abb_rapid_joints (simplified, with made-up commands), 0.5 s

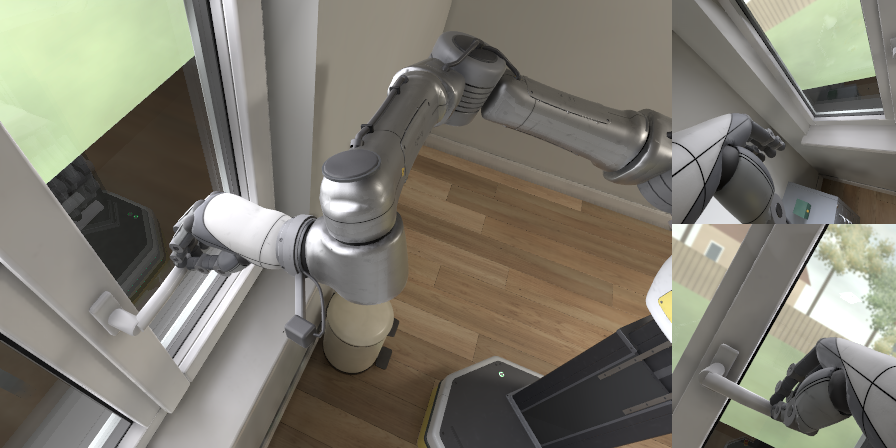R joints 90 57 -67 82 -150 91 -93, 813 -331 1363, 46 -31 -83, 54 -64 54, 0, tips 18 48 134, 25 59 136, 6 51 132, -11 53 130. L joints 106 53 -62 99 81 -96 69, 661 108 1499, 0 0 -100, -100 0 0, 104, tips 9 10 133, 25 -112 135, 6 -113 135, -11 -113 131. Torso joints 879. Camera 782 -30 1822, -27 -52 -81, -93 37 8
T_ROB_R: MoveAbsJ [89.9,57.1,-67.4,81.5,-150.3,90.6,-93.0], v10, fine, tool0;
T_ROB_R: g_MoveTo 0.0;
T_ROB_R: Set_thumb [18.2,48.0,133.6];
T_ROB_R: Set_index [25.0,59.2,135.5];
T_ROB_R: Set_middle [5.9,50.5,132.0];
T_ROB_R: Set_ring [-11.1,52.9,130.5];
T_ROB_L: MoveAbsJ [106.3,52.8,-61.7,98.9,81.5,-95.5,68.6], v10, fine, tool0;
T_ROB_L: g_MoveTo 103.7;
T_ROB_L: Set_thumb [8.8,9.9,133.1];
T_ROB_L: Set_index [24.9,-112.5,134.8];
T_ROB_L: Set_middle [6.5,-112.5,135.3];
T_ROB_L: Set_ring [-11.4,-113.3,131.3];
Set_torso [879.2];

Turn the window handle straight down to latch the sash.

T_ROB_R: MoveAbsJ [80.2,58.2,-63.9,85.3,-156.3,81.6,-70.4], v100, fine, tool0;
T_ROB_R: Set_thumb [19.0,54.0,131.9];
T_ROB_R: Set_index [23.7,54.6,134.4];
T_ROB_R: Set_middle [6.0,51.6,133.4];
T_ROB_R: Set_ring [-11.1,51.3,131.6];
T_ROB_L: MoveAbsJ [106.1,52.4,-61.9,98.0,81.3,-95.3,68.0], v10, fine, tool0;
Set_torso [877.3];
